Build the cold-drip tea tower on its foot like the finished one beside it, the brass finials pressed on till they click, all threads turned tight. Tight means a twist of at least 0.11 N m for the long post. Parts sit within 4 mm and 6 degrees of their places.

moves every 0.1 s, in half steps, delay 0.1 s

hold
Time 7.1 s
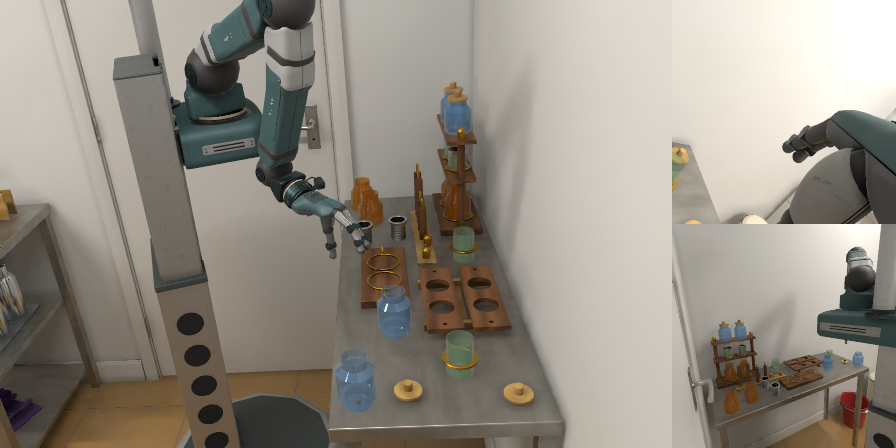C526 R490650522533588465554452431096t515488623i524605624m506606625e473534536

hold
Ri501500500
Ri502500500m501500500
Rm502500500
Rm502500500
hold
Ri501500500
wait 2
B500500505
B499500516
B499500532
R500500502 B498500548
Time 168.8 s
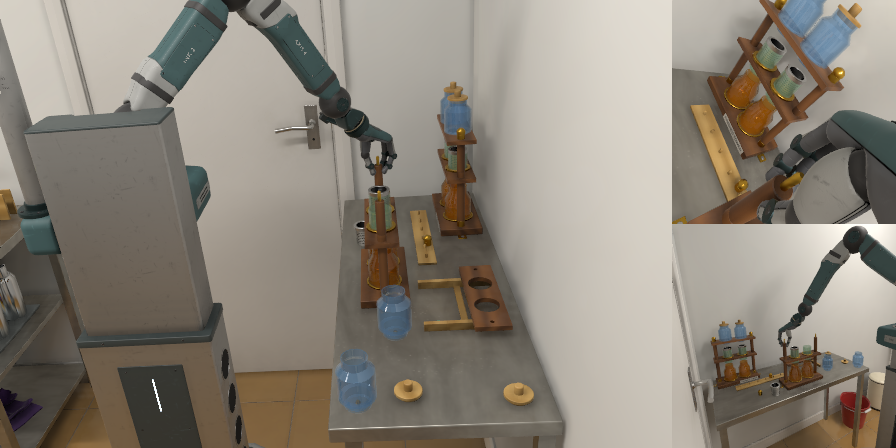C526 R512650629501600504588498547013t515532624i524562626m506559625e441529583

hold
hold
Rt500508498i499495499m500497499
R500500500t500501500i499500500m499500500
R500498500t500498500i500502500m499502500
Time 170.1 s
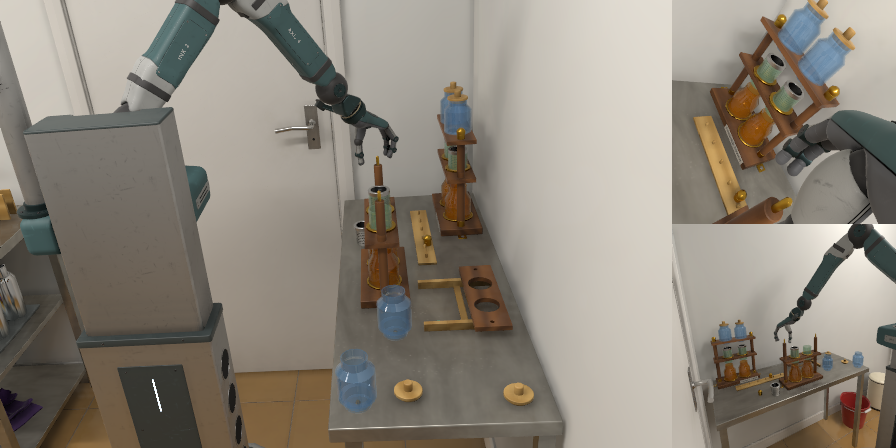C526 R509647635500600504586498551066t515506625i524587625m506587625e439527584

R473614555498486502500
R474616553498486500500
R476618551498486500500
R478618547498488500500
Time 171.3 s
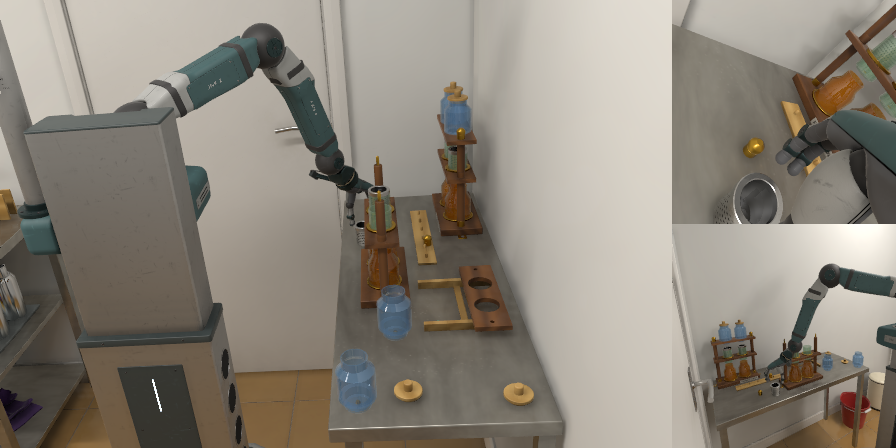C526 R500694654500600500576500565066t515506625i524587625m506587625e451563606

R500532498
R500532498
R502520500
R500510500
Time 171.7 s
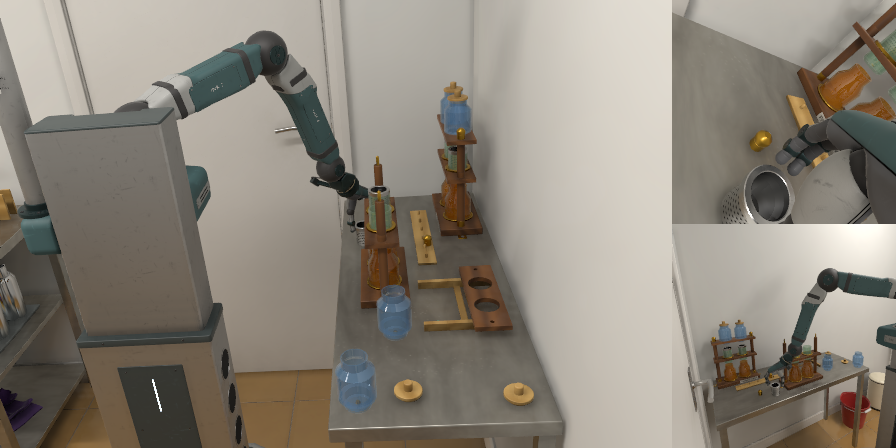C526 R500700653500600500576500565066t515506625i524587625m506587625e452567607

hold
hold
Rt500505500i500494500m500495500
hold
Rt500505500i500495500m500495500
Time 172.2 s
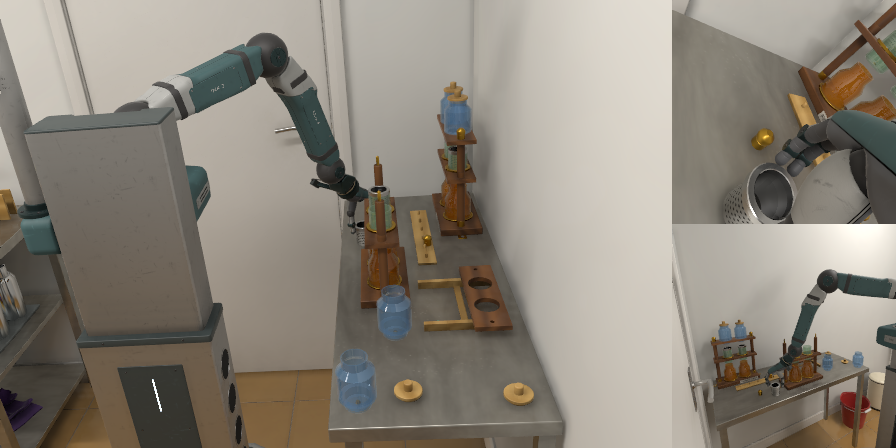C526 R500701653500600500576500565059t515509625i524583625m506583625e453568607

Rt500504500i500495500m500495500
Rt500504500i500495500m500495500
Rt500504500i500495500m500495500
Rt500499500i499500500m500495500
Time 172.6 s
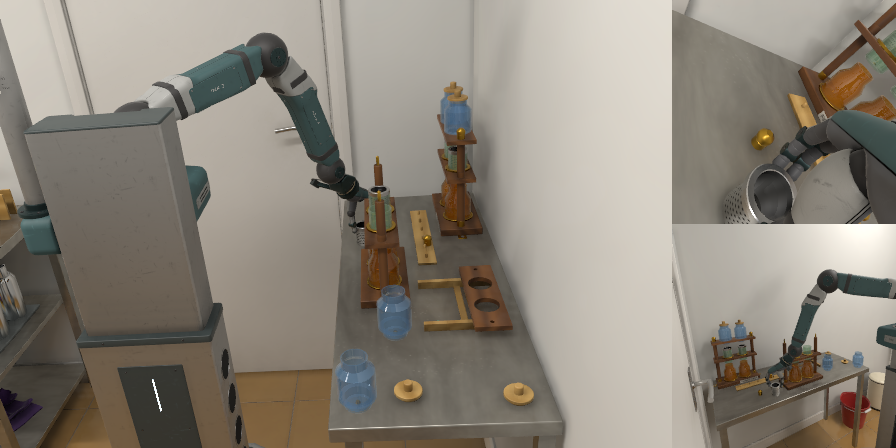C526 R500701653500600500576500565051t515512625i524578625m506578625e453568607

Rt500501500i499500500m501500500
Rt500505500i500498500m500499500
Rt500510499i500495500m500497499
R498498498t501512499m500495499
R497482495
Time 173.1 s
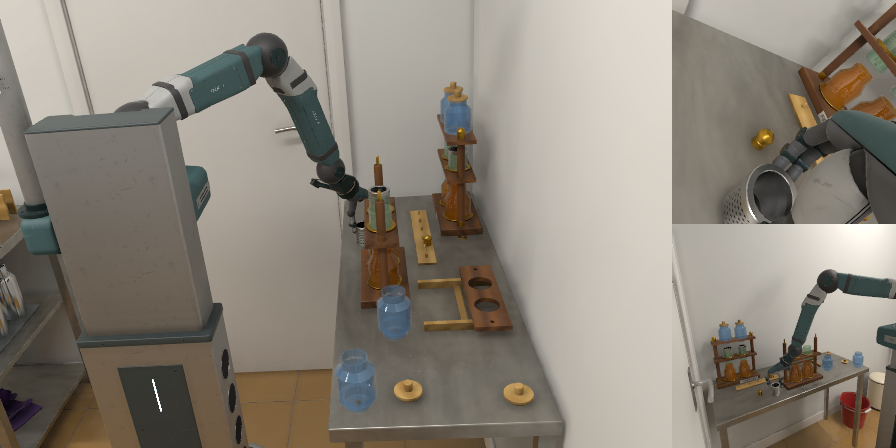C526 R500701653500600500576500565050t515513625i524578625m506577626e453568607

R493462491t501511499i499493499m500494499
R482434475500502500500
R469416455
R463406442500504500500
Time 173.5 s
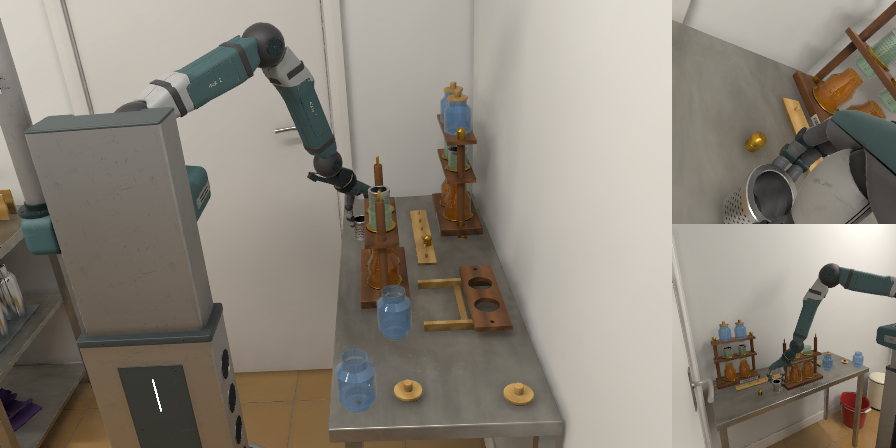C526 R498690649500600500576500565048t515514625i524578625m506577625e449555603

R462406435500506500500
R466410430500508502500
R474412423498510502500
R487416415498514502500
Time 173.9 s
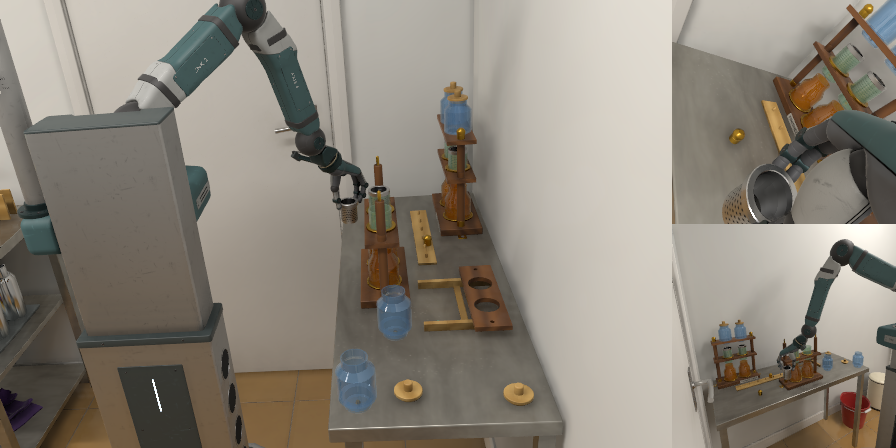C526 R491673637501600501579499562048t515514625i524577625m506577625e444539595

R500420409500516500500
R515422405500520500500
R527424407498522502500
R539426407498522502500
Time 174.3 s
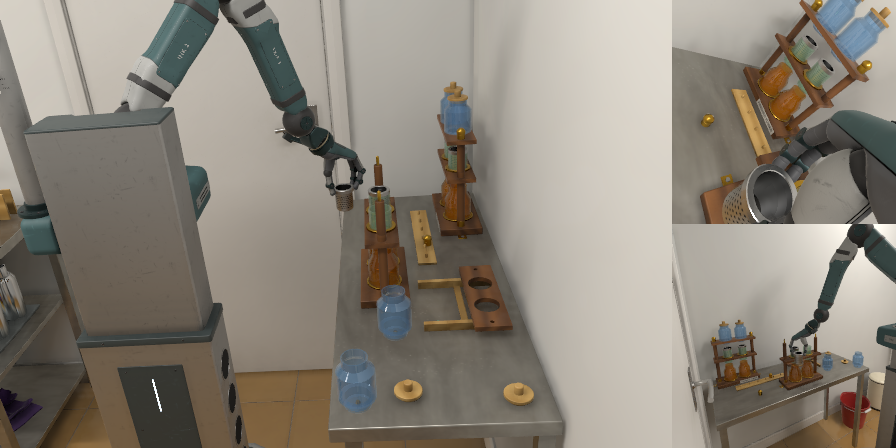C526 R490655619501600501585499552048t515514625i524577625m506577625e435523580

R549434406498524502500
R563452409500526500500
R572474414500524500500
R565496431498518500500
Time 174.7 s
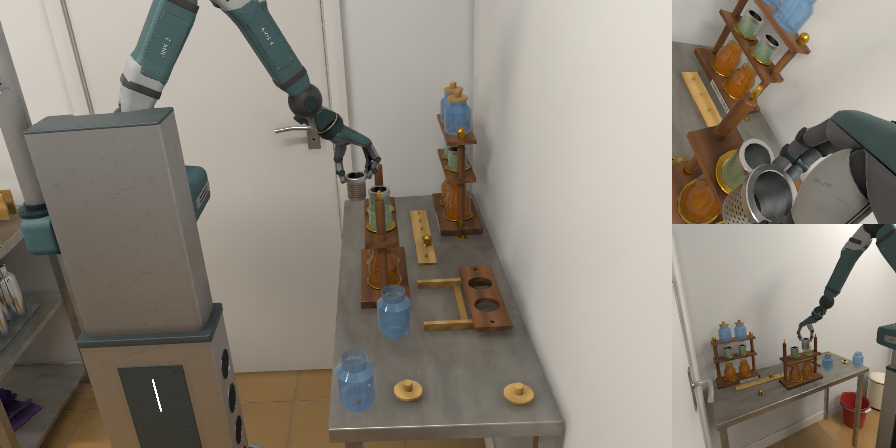C526 R501641598500600501594499534048t515514625i524577625m506577625e430516567

R553508448498514500500
R529506468
hold
hold
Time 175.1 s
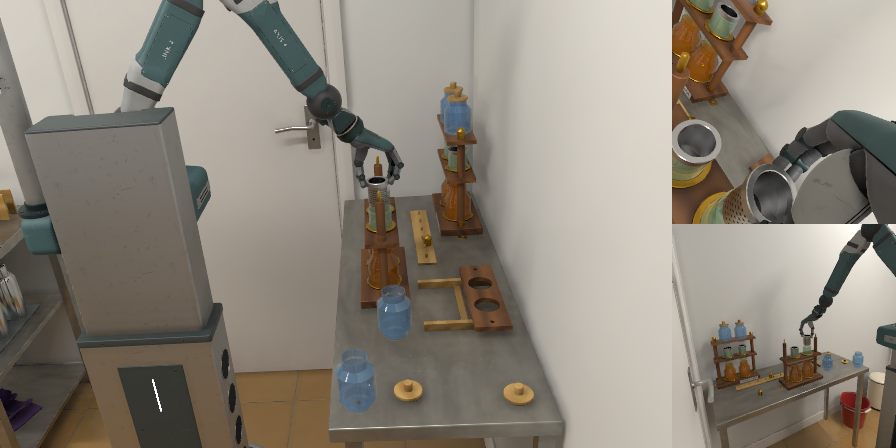C526 R510642589500600500597500526048t515514625i524577625m506577625e433517565

R500500498
hold
hold
R502508498502504500500
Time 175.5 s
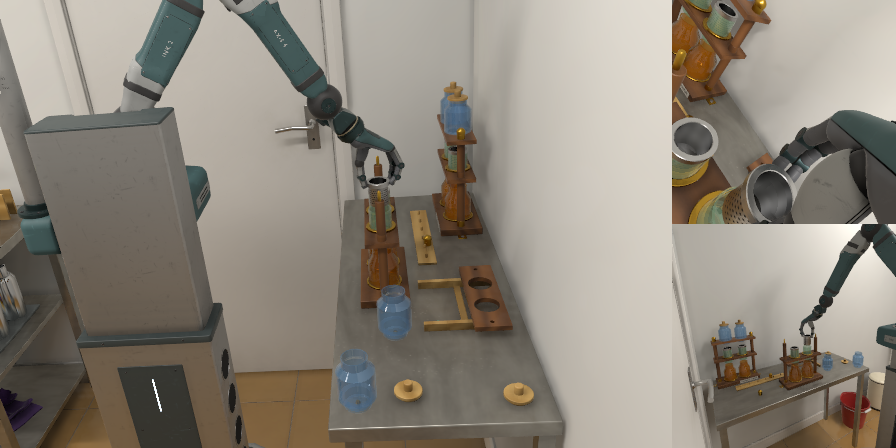C526 R510642589500600500597500526048t515514625i524577625m506577625e433518565

R503514496504508503500
R502518498
R502520500
R500524500
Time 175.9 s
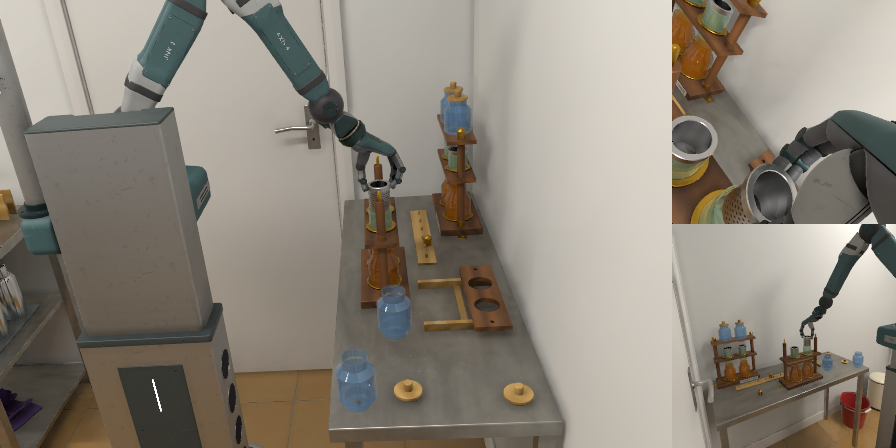C526 R511645589499600502597501523048t515514625i524577625m506577625e436519565

R500528500
R500528500
R500528500
R500528500
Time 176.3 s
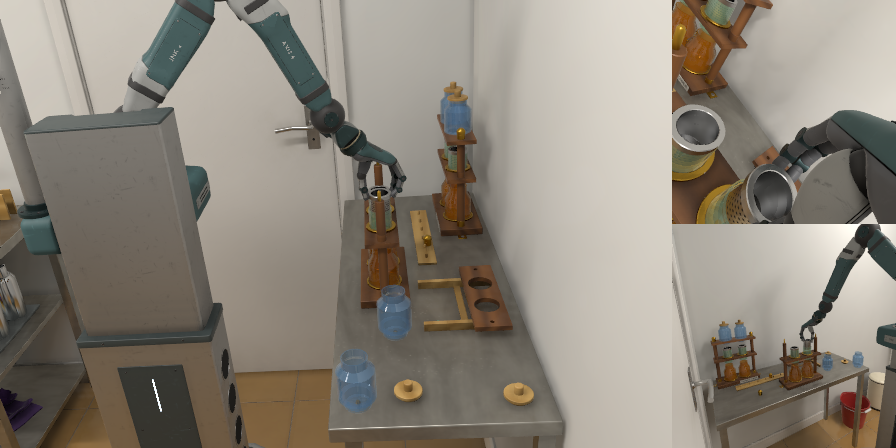C526 R511651589499600502597501523048t515514625i524577625m506577625e441523566

R500528500
R500524500
R500520500
hold
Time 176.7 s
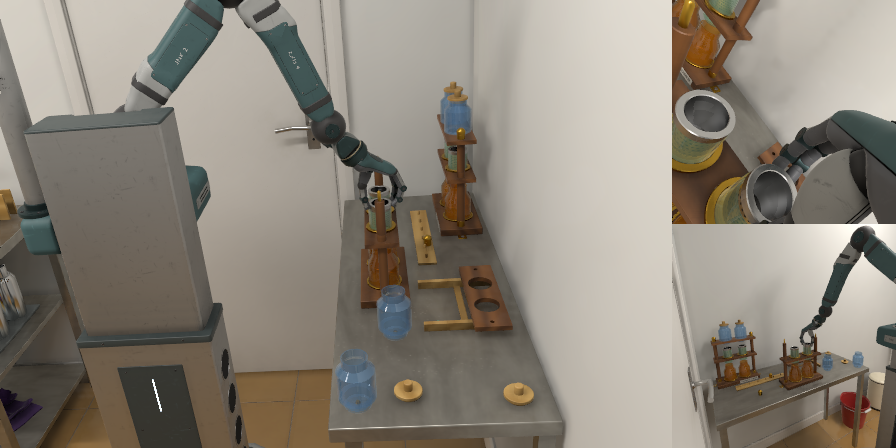C526 R511656589499600502597501523048t515514625i524577625m506577625e444525567

hold
R498502500
hold
Rt501509499i500495499m500496499
Rt500503500i500498500m500499500
R500500500t500499500i500501500m500501500
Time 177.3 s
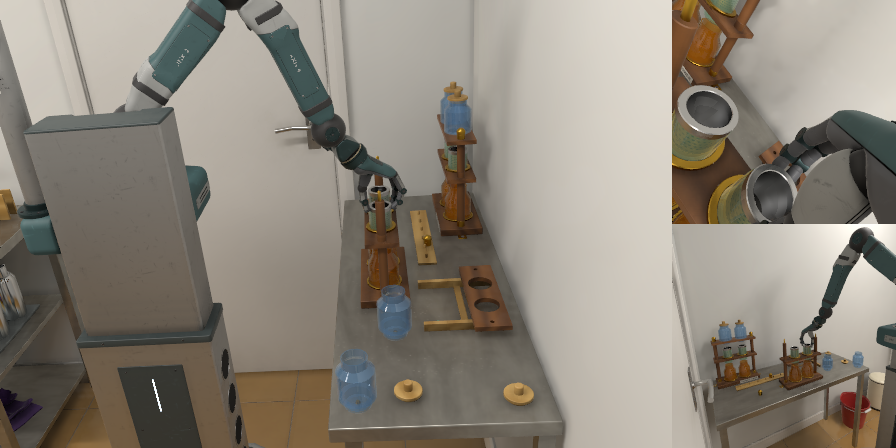C526 R511657589499600502597500523049t515513625i524577625m506576625e445526567

R500498500t500497500i500504500m500503500
R502494500t500495500i500505500m500505500
R507478497500502500500t500484500i500516500m500518500
R517462493500504500500t500484500i500518500m500519500
R549466481500508500500t500489500i500513500
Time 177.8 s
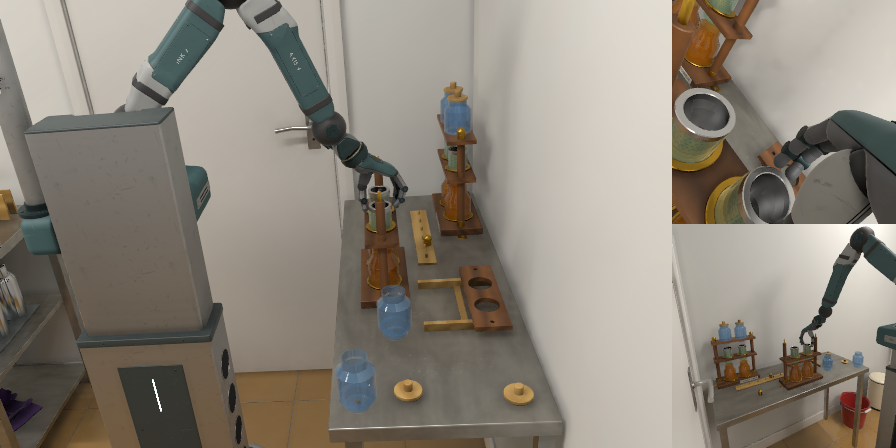C526 R512654588499600502598501522073t515501625i524590626m506589626e442524566

R580486468500512500500t500497499
R594516458502514500500
R593542452502514500500
R584566452502514498500
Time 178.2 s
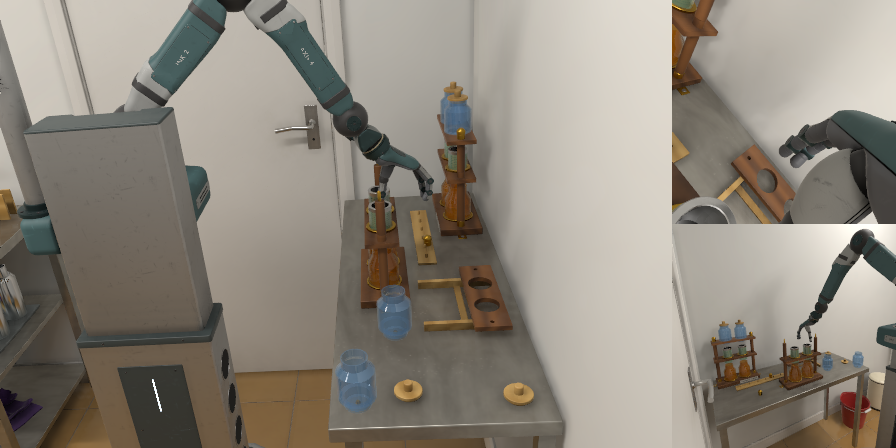C526 R528654581499600503599501513088t515495624i524599626m506598625e451532563

R576584457502512498500
R571592460502510498500
R569596462502510498500
R568594464502510498500
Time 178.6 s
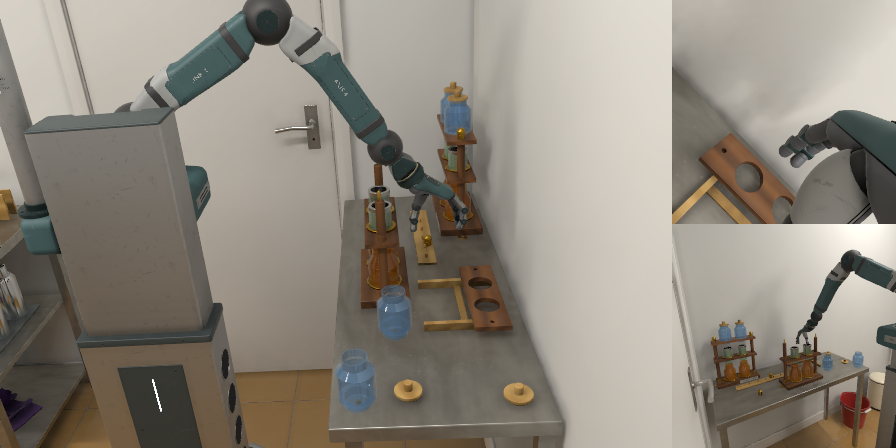C526 R545671573499600504600501504088t515495624i524599626m506598625e466551560

R568594464502510498500
R568594466500508498500
R562590467501508496500
R549574473
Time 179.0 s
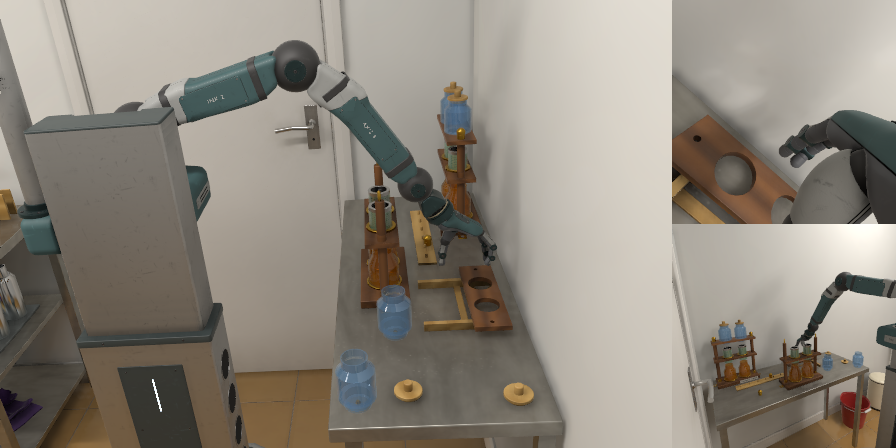C526 R560691566499600505600501498088t515495624i524599626m506599625e474575557

R533554483500504498500
R518530491
R505512497
hold
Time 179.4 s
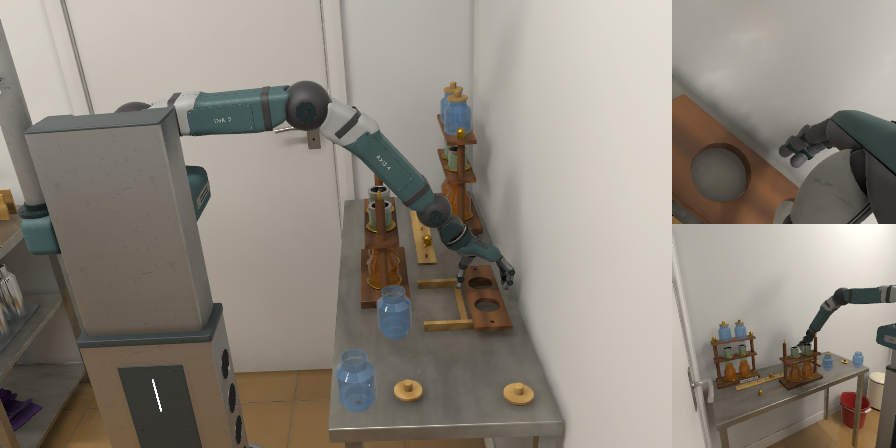C526 R566701563499600506600501495088t515495624i524599626m506599625e475586555

hold
R502516500
R502532500498498498500
R500532500
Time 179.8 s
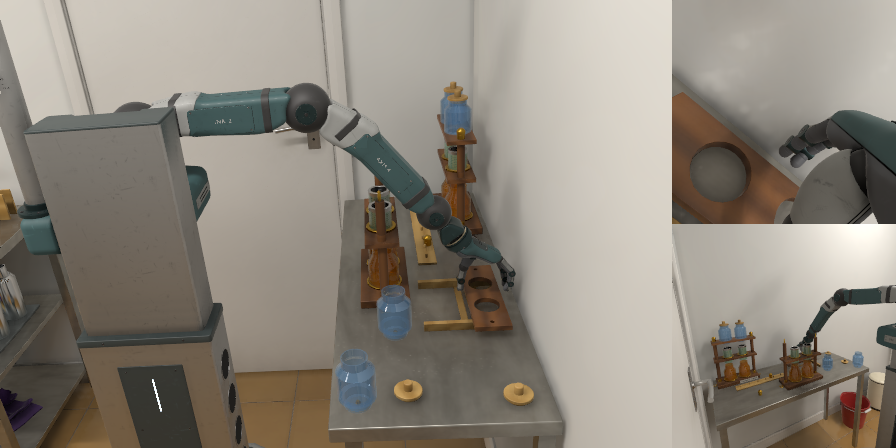C526 R566704562500600506600500495088t515495624i524599626m506599625e475590555

R502520500
R500510500
hold
hold
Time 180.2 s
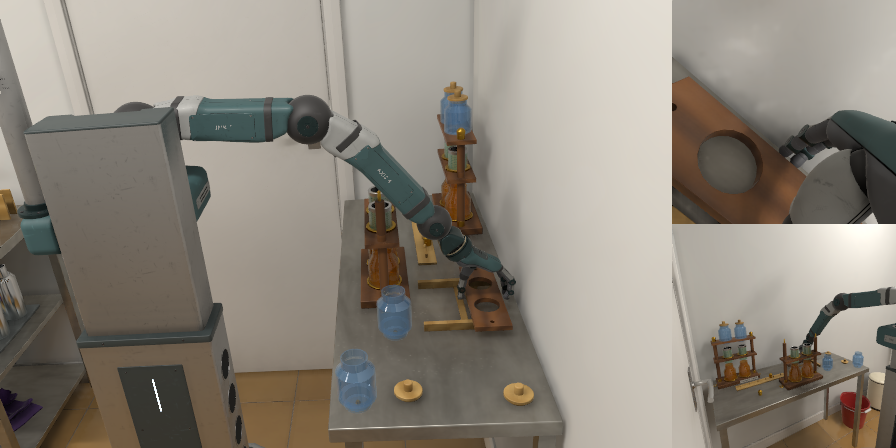C526 R567707562501600505600499496088t515495624i524599626m506599625e475592555

hold
Rt500507501i500496500m500495500
hold
Rt500506500i500496500m500495500
Rt500504500i500497500m500495500
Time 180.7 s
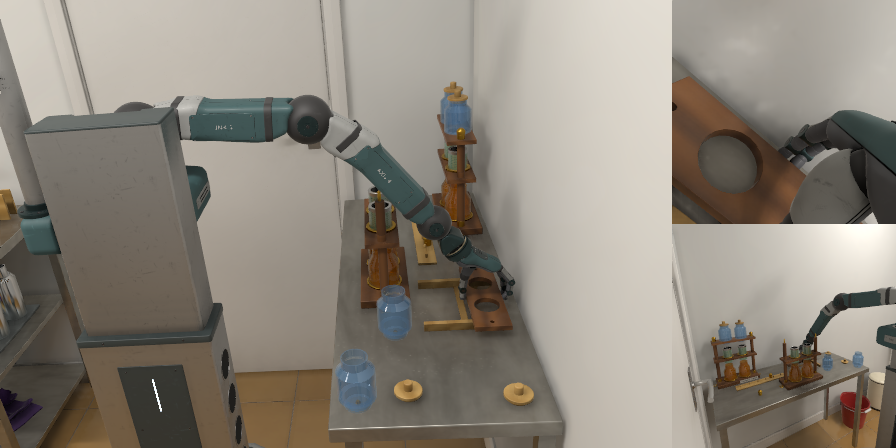C526 R566708562501600505600499496078t515501624i524594626m506594625e475592555

Rt500498500i500496500m500500499
Rt500504500i500499500m500499500
Rt500514501i500497501m500495500
Rt501523500i499493501m500490500
R498488500t501522500i499490501m500489500
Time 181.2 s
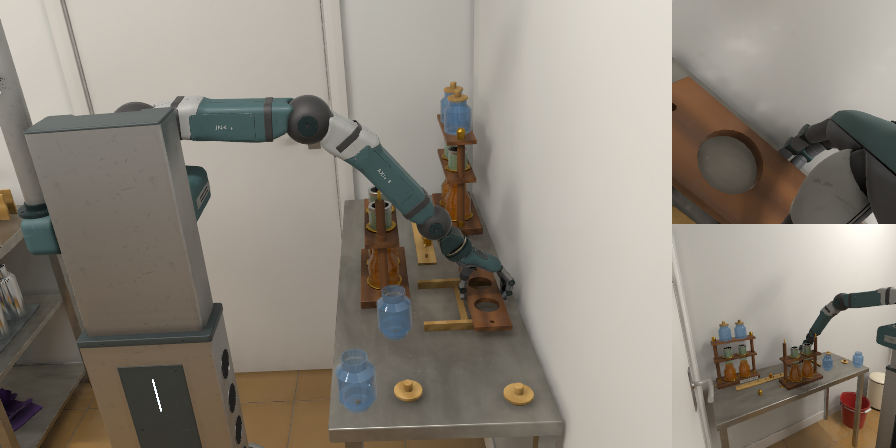C526 R566708562501600505600499496077t515502625i524593626m506593625e475592555

R492466499m500488499
R478438499
R456414499
R439402499
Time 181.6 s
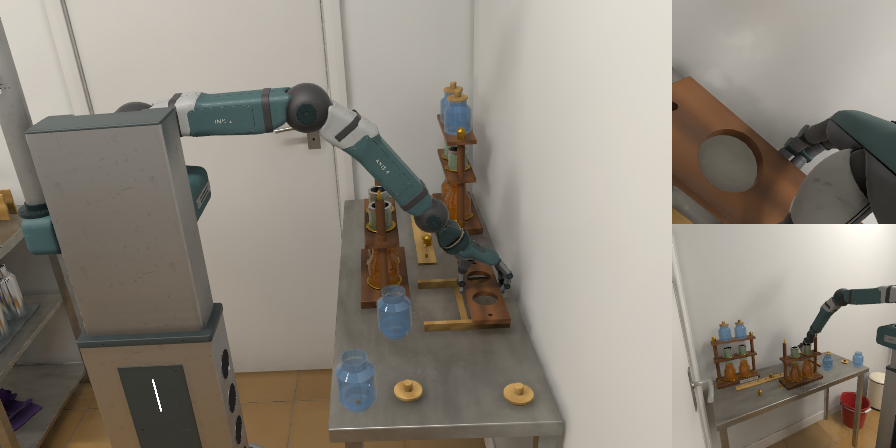C526 R563698562501600505600499496075t516503625i524593626m506593625e474577555

R431400499
R427402499
R425406498
R431420499
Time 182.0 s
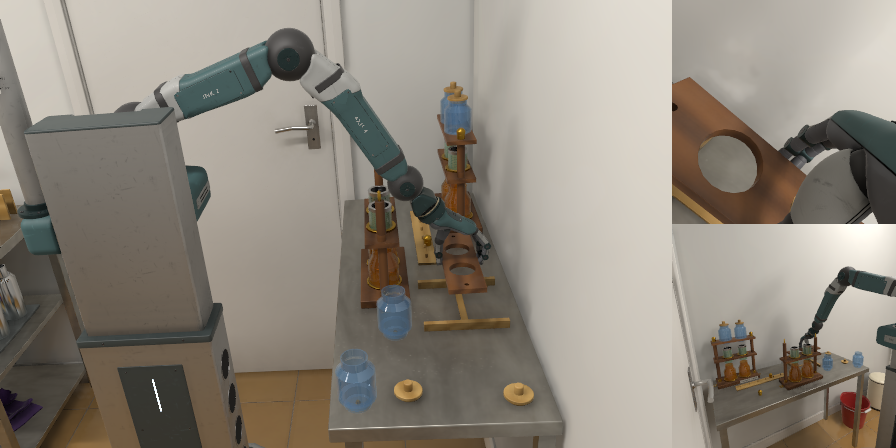C526 R548677562502600505600499496075t516503625i524593626m506593625e466551555

R443440499
R464464500
R484486500
R496498499500500500500
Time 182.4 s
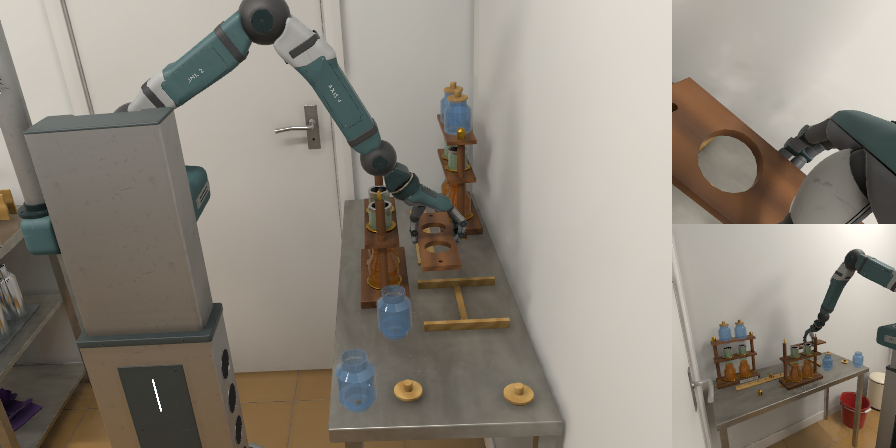C526 R538667561501600505600499496075t516503625i524593626m506593625e460541555

R500500500500500500500
hold
B504500500
B515500500
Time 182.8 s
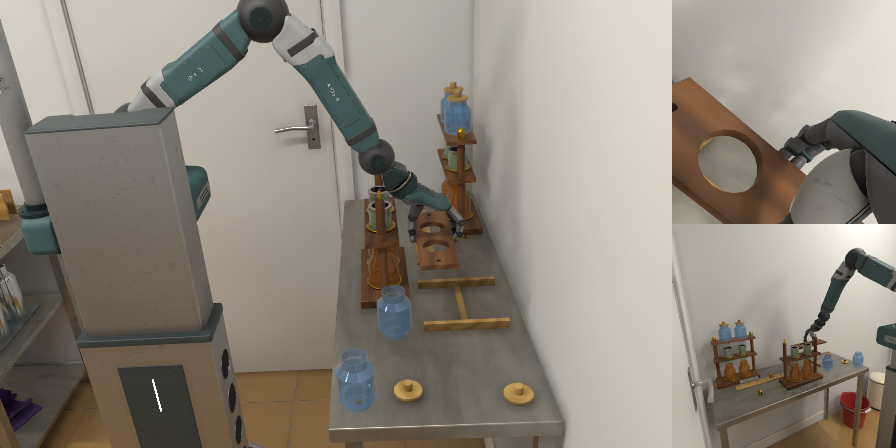C526 R538666561501600505600499496075t516503625i524593626m506593625e460541555

B530500500
B544500500
B553500500
B556500500
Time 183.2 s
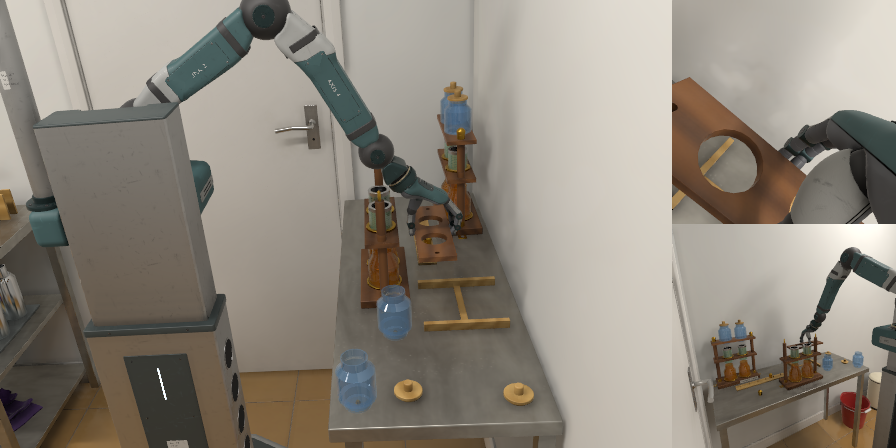C526 R538666576501600505600499496075t516503625i524593626m506593625e460541573

B552500500
R500498498 B544500500
B531500500
B516500500
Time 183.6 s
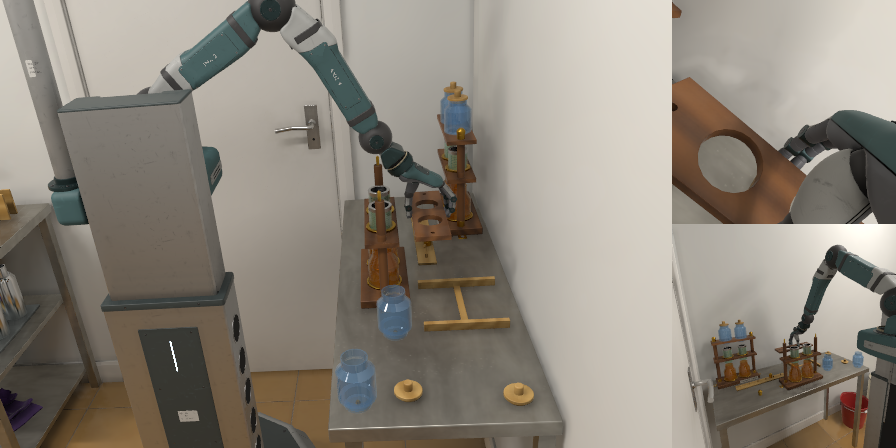C526 R539666598501600505600499496075t516503625i524593626m506593625e461541592

Rt500521499
hold
hold
hold
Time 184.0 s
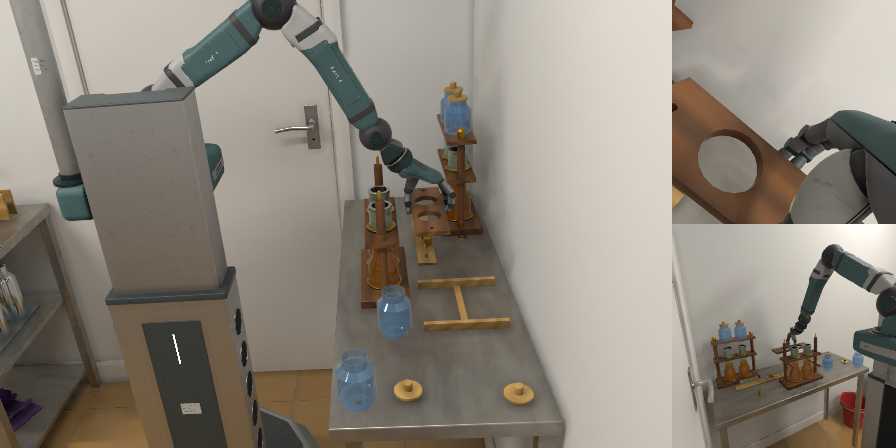C526 R539666599501600505600499496075t515503625i524593626m506593625e461541593

hold
hold
R488468500
R474434500
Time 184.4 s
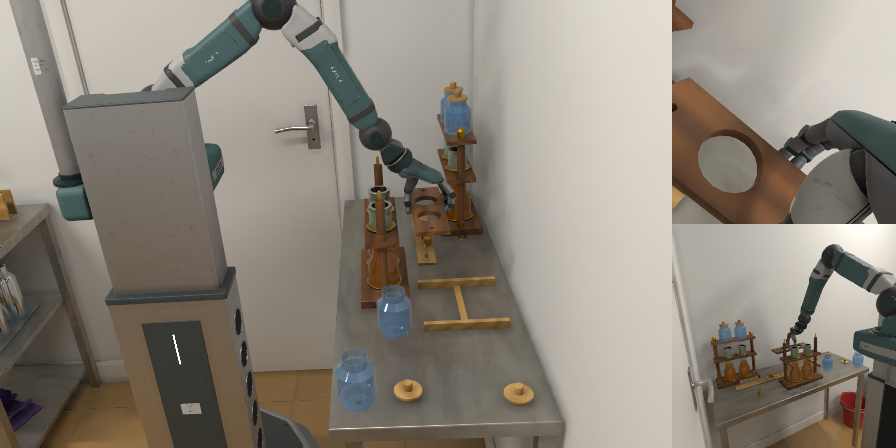C526 R539666599501600505600499496075t515503625i524593626m506593625e461541593

R464408500
R458398499
R451398501
R445408502502502500500
